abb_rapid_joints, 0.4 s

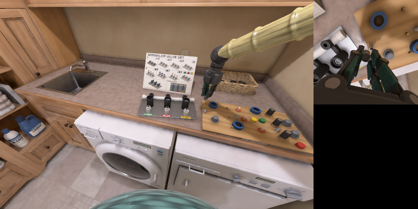R joints 145 25 21 101 -39 -57 79, 748 -248 149, -1 0 -100, -77 -63 1, 19. Torso joints 660. Base. Camera 135 8 558, 76 7 -65, 10 -100 0
MoveAbsJ [145.0,24.6,21.0,101.1,-38.8,-57.2,79.2], vmax, fine, tool0;
g_MoveTo 19.1;
Set_torso [660.1];
Set_base [0.0,0.0,0.0];

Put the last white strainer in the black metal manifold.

MoveAbsJ [141.3,19.8,29.0,99.6,-38.6,-57.9,72.7], vmax, fine, tool0;
g_MoveTo 0.0;
